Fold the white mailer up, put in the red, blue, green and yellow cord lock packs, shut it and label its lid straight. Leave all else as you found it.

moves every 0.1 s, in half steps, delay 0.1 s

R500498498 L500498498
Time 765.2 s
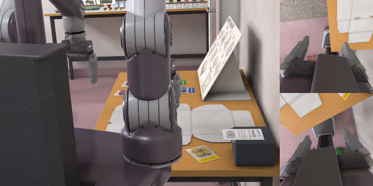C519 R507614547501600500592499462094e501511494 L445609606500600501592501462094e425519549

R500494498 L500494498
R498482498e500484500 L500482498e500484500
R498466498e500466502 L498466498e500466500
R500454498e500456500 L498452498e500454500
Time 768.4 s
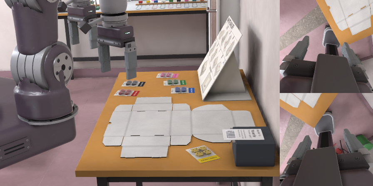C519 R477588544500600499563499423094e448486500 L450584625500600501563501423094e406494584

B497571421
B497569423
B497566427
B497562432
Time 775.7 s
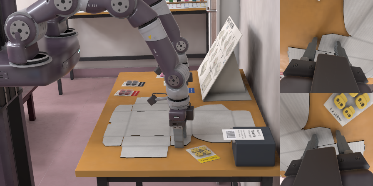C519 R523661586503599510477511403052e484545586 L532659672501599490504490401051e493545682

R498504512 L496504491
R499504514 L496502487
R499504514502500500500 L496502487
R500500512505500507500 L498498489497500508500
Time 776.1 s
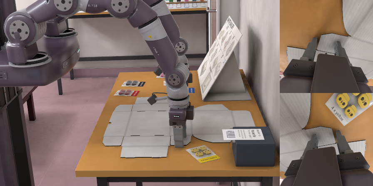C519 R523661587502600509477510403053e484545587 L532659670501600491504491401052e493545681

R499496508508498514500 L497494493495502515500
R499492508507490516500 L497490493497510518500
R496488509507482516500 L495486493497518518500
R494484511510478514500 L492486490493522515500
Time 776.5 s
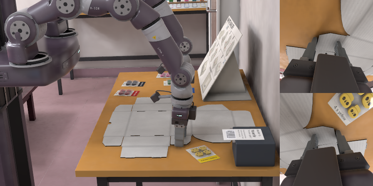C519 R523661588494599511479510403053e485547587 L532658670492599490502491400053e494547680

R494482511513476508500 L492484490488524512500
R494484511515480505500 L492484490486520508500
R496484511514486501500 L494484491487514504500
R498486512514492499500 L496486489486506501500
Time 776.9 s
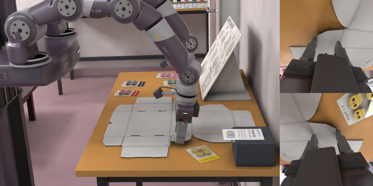C519 R522657589484597517495516401055e486548585 L531655669481597487486485402054e495548682

R497486514514496499500 L496486487486502501500
R499486514514498501500 L497486485485502503500
R499486514514500501500 L497486485485502503500
R499488516514500501500 L497490485486500501500
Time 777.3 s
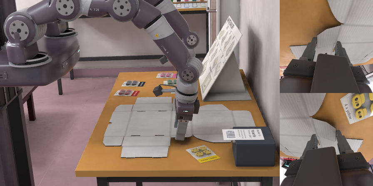C519 R522654590484596522497522402055e485547584 L531652668480596481484478404054e495547683

R499490516514498501500 L497490485487500502500
R499494508510498500500
L496494497494502501500
hold
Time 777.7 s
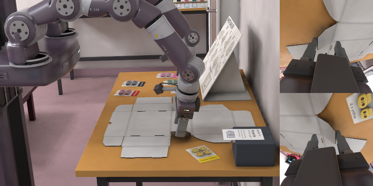C519 R522652592484594529498529404052e485547583 L531650666479594475484471405051e495546685

L498498500
hold
R497496504502502498500 L498496498500498500500
R501488508507508497500 L498488491494492499500
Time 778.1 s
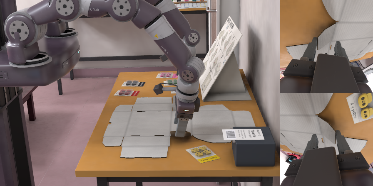C519 R522652592484594530498530405052e485547583 L530650666478594474484470406051e495547685

R503478517509514496500 L499480482491486496500
R503476527505514493500 L497478473493486493500
R501480537502508490500 L496480465496492491500
R502482545500504488500 L494482456498494487500
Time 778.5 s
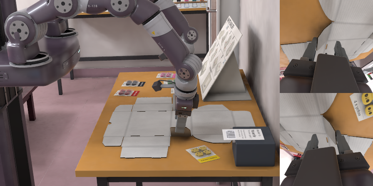C519 R523649595489593535491534406052e484543583 L531647663483593468490467406051e494542685

R503484551499506486500 L495482450499494486500
R502488557499506486500 L492488444499496486500
R503494560500504488500 L493496442498496487500
R504510558501502492500 L492512444
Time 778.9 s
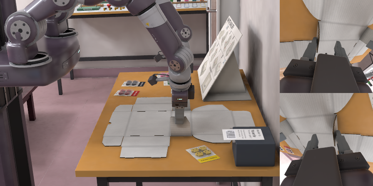C519 R524646607501594534491534406052e482536592 L529644651495594467491466406051e489536676

R503526551 L495524450
R503532539 L495532462
R501530527 L497532475
R499524516 L497526485
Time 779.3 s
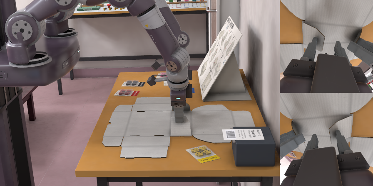C519 R525652617503594534491534406052e483541597 L529650641497594466491466406051e490541671

R498518510 L496518491
R499512504 L496512497
R498500498498500500500 L497500504500500498500
R493462474492500501500 L499462526507500497500
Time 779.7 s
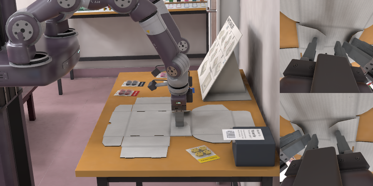C519 R525655619503594534491534407052e484543598 L528653639497594466491466406051e490544670

R485426448484500501500 L496424552517500497500
R466424433469500502500 L479422571531500498500
R442446426459500503500 L457446579539500497500
R417478432461502503500 L432476581540500495500
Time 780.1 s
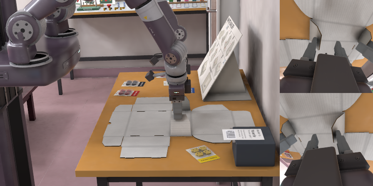C519 R522644609503597523491523403052e480531596 L527642649499597477490477403051e487531672

R395500442467502502500 L409496575533500496500
R382512456480500500500 L391510563519500495500
R378516467492498497500 L384514554507500495500
R385518473496498497500 L392516547503502496500
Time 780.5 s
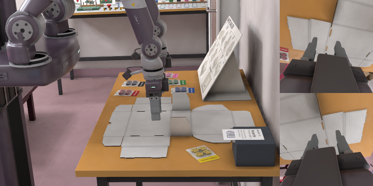C519 R499643597503600501490501400052e471519596 L506641666504600499490499400051e478519674

R395520476496498497500 L403516541500502498500
R404524480500494500500e510510479 L410522536498506502500e478510522
R410530481506486503500e521524465 L415530533495514505500
R425532486511484506500e511518476 L426530525490516508500e525526527
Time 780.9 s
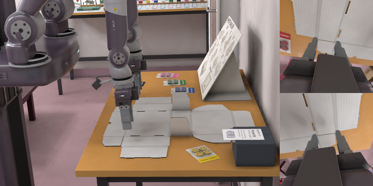C519 R477648592505600501494502400052e472521591 L486646674505600498487498401051e474521679

R449528492513484508500 L448524515488516510500
R470518497513488506500 L470518507490512508500
L487510504495506505500
hold
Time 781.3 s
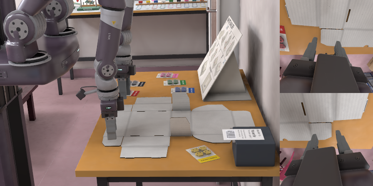C519 R468653591500599511504511401052e474526584 L477651677498600490477490403051e481525683

hold
hold
R497516504504500501500 L498518498496500499500
R497532506508500501500 L499538496492502501500
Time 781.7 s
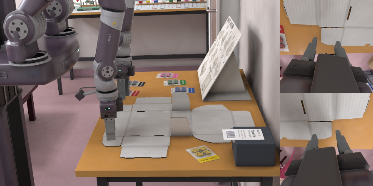C519 R467653591500599511504511401052e473526584 L477651677498599490477490403051e481525683

R499536504502500500500 L501540496498502502500
R502528502494500499500e512530512 L500530498506500499500
R498518502 L496518499
R495512503 L496510499
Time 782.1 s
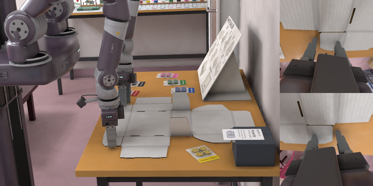C519 R467661592499599511504511401052e477534584 L477659676497599490476489403051e484534682

R499504506 L497504495
R500504510 L498502491
R499504514 L496502489
R499502514502500498500 L496502489498500500500
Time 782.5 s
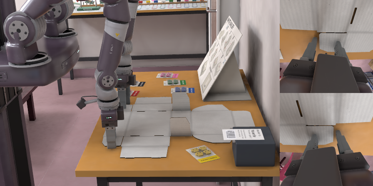C519 R467661593499600510504510401053e478534587 L477660675498600491476490403052e483534680

R498498510504500491500 L496498491497500493500
R499494506503502484500 L497494495495498485500
R499490506504508480500 L499490494493492480500
R501488506504516480500 L501486494493484482500
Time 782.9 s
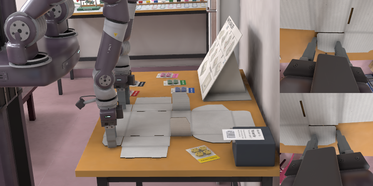C519 R468660594507599510503510401054e476534587 L477659674505599489478491403053e480533680

R502488509507522485500 L501486492490478486500
R504486509510524488500 L504486491488476490500
R504484509514520492500 L504486491487482495500
R502486509515512497500 L502484490486488499500
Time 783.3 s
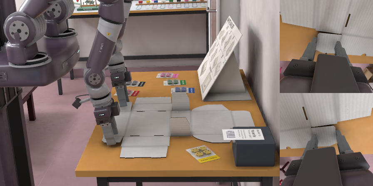C519 R469657595519598512488514402054e475533586 L477656674516598486492487401054e479532681

R500486510515506497500 L500484490486492499500
R500486510513502496500 L498486487484496499500
R500486512513500496500 L498488487484500499500
R500488512514500499500 L498488487486500499508
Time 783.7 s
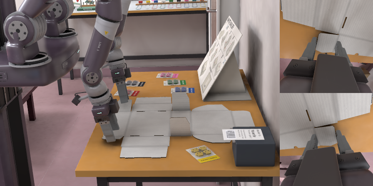C519 R469654595521596518484521404055e473531582 L478653673517596479497479402054e479529685

R500490512514500499500 L499488486486500499500
R500492512515500497500 L498490487486500499500
R498494510 L497494493490500500500
R497496506
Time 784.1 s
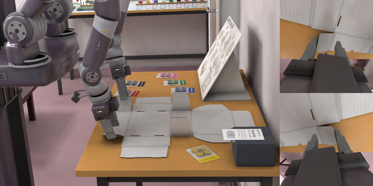C519 R469652597522594525485529405053e473530578 L478651671517594471496471404053e479529688

hold
hold
hold
hold
R496488509506492501500 L498490491493508503500
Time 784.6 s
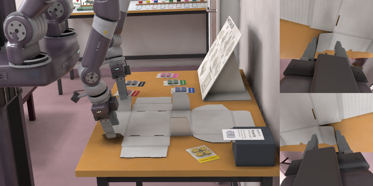C519 R469652597522594526485530406052e473530578 L477651671517594470496471405052e479529689

R496480520509486504500 L493480482491514504500
R499478528509488506500 L493478472493512507500
R501482537504492509500 L494480464496508509500
R501482547502494511500 L494482454500506512500
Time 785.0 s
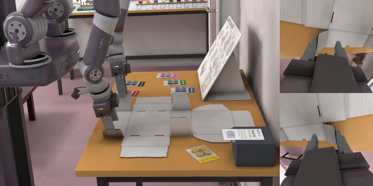C519 R469649601518593532490534406052e472527579 L477647668511593466491467406052e480526688

R504484554502496511500 L493486448500504510500
R504488558 L492490444499502506500
R503496560 L493498442
R503510560 L492512444
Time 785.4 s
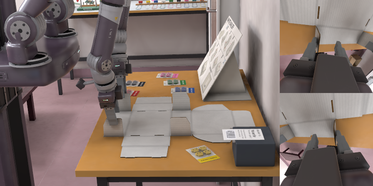C519 R470646613510594533491534406052e474522596 L475645655504594466490466406052e478522672

R503526551 L493524452
R503532539 L495532462
R503532527 L497532475
R501526516 L497526485
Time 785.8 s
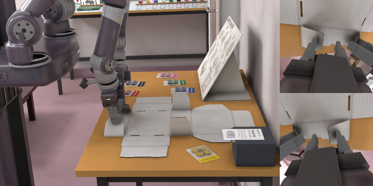C519 R471651623510594533491534406052e476529606 L474650646504594466490466406052e478529663

R499518508 L498518491500500500500
R497510504 L499512496
R498500498 L500500502
R502462476494500499500 L506464521507500497500
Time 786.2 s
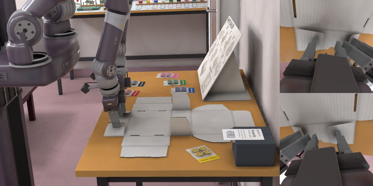C519 R471655624511594533491534406052e477532608 L474654644503594466490466406052e478531661

R507426452484496497509 L515428541513502494504
R511422443476488489500 L522424545519512485500
R514442446469478480521 L526440535525522474508
R516466458465462469500 L526464515527536464500
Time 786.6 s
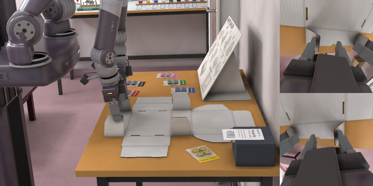C519 R473643616513596525496525403061e470518603 L477643651508596473486474404056e473519667

R516482468462448462509 L521482496524550458508
R510490477462436464500 L517494483521562463500
R503492484466428473500 L514502478521572473507
R498494489468422484500 L511508476521576486500
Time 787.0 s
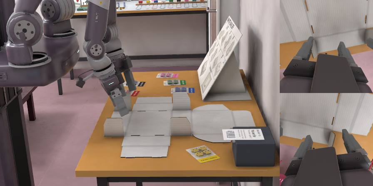C519 R476638609533594508540494409087e462515606 L483638650528595483444501417079e461515663

R496496491469422492505 L509510473524580492508
R493496493468422496500 L507510473525582495500
R489496494468420498500 L507510473523582494505
R481498492472428507500 L511512474521576498500
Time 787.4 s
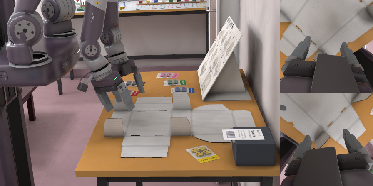C519 R475638607534594507582474449092e461514605 L485640644524596484408517464092e462518659

R473506491476440518500 L517514473520566502500
R469526490483460527500 L531518475517546507500
R469548492490478535500 L545524478516526513500
R479562494494492533500 L556530482515510517500
